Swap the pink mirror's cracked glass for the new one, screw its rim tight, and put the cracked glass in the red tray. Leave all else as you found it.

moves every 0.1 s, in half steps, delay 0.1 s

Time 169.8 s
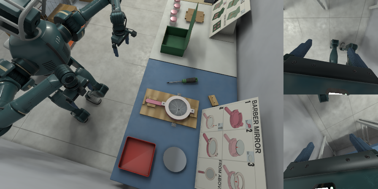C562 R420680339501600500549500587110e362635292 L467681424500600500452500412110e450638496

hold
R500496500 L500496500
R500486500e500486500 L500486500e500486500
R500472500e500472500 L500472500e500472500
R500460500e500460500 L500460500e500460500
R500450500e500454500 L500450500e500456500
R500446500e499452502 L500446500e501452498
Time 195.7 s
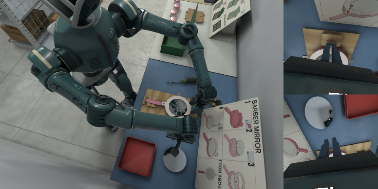C562 R537684287500600500404500527012e464614297 L571706331500600499482500402008e551630401

L500500500502380501500
L500500500503380499500
L500500500501378498500
L500500500500378500500
L500500500500380500500
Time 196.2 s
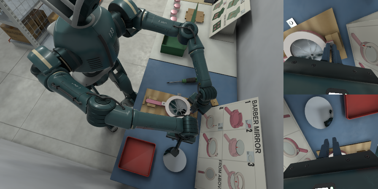C562 R537684287500600500404500527012e464614297 L571706331500600500579500438007e551628400

L500500500500378500500
L500500500502378501500
L500500500502378501500
L500500500503378499500
L500500500501378498500e499486496
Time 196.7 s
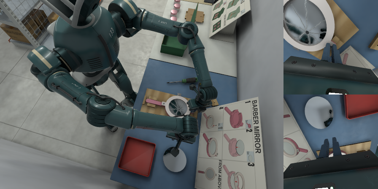C562 R537684287500600500404500527012e464614297 L571706331500600501595500531007e551628399

L498500499500378500500
L498500499500380500500
L500500500502380501500
L500500500502378501500
L500500500502378501500
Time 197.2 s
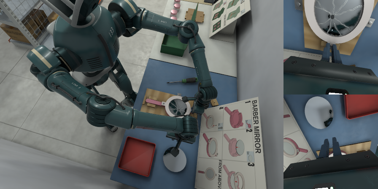C562 R537684287500600500404500527012e464614297 L571706331499600500507500600007e550625398

L500500500501378498500
L500500500501378498500
L500502500502380501500e496488492
L500502500502380501500
L500502500502378501500
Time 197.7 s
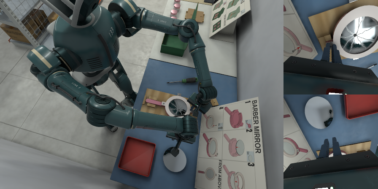C562 R537684287500600500404500527012e464614297 L571706331500600500415500552007e550622397

L500502500500388500500
L500502500500428500500
L500502500500472500500
hold
hold
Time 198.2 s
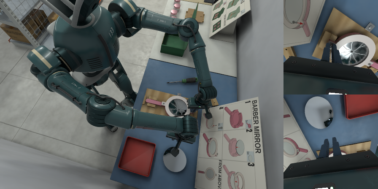C562 R537684287500600500404500527012e464614297 L571706331500600499400500500007e550621397

L500502500500524500507
L500502500500552500500
L500502500500582500500
L500500500500606500500
L500498500500618500500
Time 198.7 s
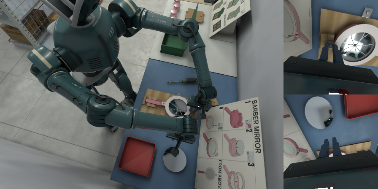C562 R537684287500600500404500527012e464614297 L571707331500600500409500542014e550622397

L500498500500620500500
L500500500498620499500
L500500500497620501500
L502500501500620500500e499504502
L502500501500620500500
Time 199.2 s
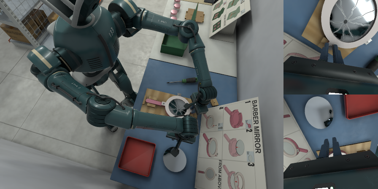C562 R537684287500600500404500527012e464614297 L571706331500600500504500600014e550625399

L501500498500620500500
L500500500497620501500
L500500500497620501500
L500500500500618500500
L501500498500620500500e498500499
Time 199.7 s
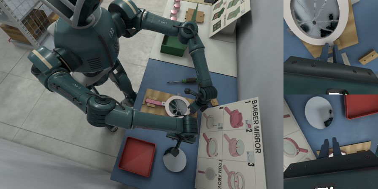C562 R537684287500600500404500527012e464615297 L571706331500600500590500544014e551627399

L500500500498622499500
L500500500498620499500
L500500500500620500500
L500500500500620500500
L500500500499618502500
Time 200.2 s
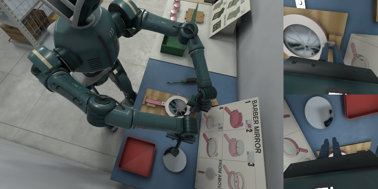C562 R537684287500600500404500527012e464615297 L571706331501600500587500450014e551628400

L500500500499618502500
L500500500498620499500e502502501
L500500500498620499500
L500500500500622500500
L500502500500620500500
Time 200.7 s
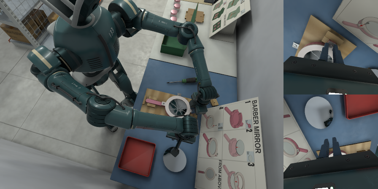C562 R537684287500600500404500527012e464614297 L571706331500600500498500400014e551629401

L500500500500620500500
L500500500500620500500
L500500500500612500500
L500500500500572500500
L500500500500528500500
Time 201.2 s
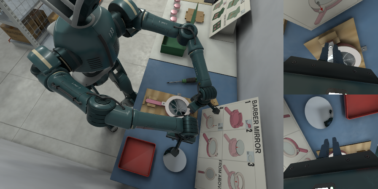C562 R537684287500600500404500527012e464614297 L571706331500600500412500452014e551631401

hold
hold
L500500500500484500496e500494500
L500500500500464500500
L500500500500428500497
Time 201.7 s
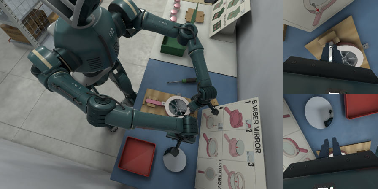C562 R537684287500600500404500527012e464615297 L571706331501600500417500444010e551630401

L500500500500398500500
L500500500500384500500
L500500500500380500500
L500500500500376500497e499488497
L500500500500378500500
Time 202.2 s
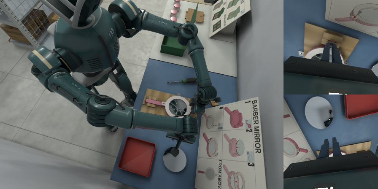C562 R537684287500600500404500527012e464615297 L571706331501600500491500400008e551630401

L500500500502380501500
L500500500502378501500
L500500500500380500500
L500500500500380500500
L500500500500378500500
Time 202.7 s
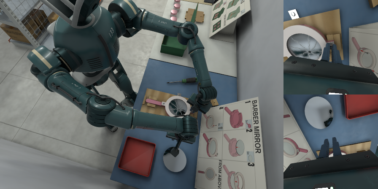C562 R537684287500600500404500527012e464614297 L571706331500600500589500455008e551628400

L500500500503378499500
L500500500503376499500
Re502500501 L500500500500378500500e499488496
L500500500500380500500
L500500500500380500500
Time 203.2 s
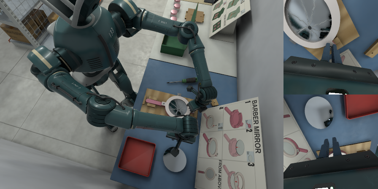C562 R537684287500600500404500527012e464614297 L571706331500600500581500559008e551626399

L500500500503380499500
L500500500503380499500
L500500500500380500500
L500500500500378500500
L500500500502376501500
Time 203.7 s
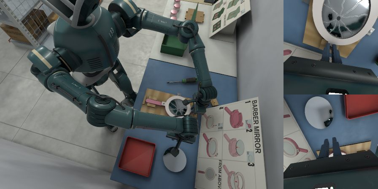C562 R537684287500600500404500527012e464614297 L571706331499600500486500599008e551625399

L500500500502380501500e496486492
L500500500500378500500
L500500500503380499500
L500500500502380501500
L500500500502386501500
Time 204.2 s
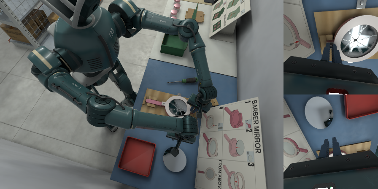C562 R537684287500600500404500527012e464615297 L571706331500600500406500533008e550622397

L500500500500428500500
L500500500500472500500
hold
hold
L500500500500524500507
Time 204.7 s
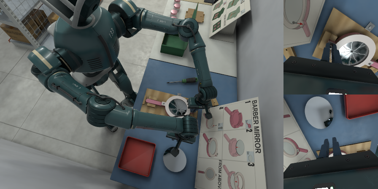C562 R537684287500600500404500527012e464615297 L571706331500600499400500501008e550621397

L500500500500552500500
L500500500500582500500
L500502500500604500500
L500502500498618499500
L500500500498622499500
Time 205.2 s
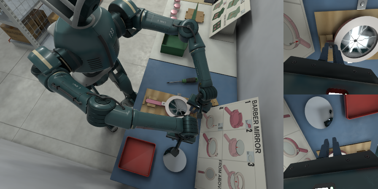C562 R537684287500600500404500527012e464615297 L571706331500600500420500561015e550623397

L500498500500620500500
L500500500500620500500
L500502500500618500500e500504500
L500500500497618501500
L500500500497618501500
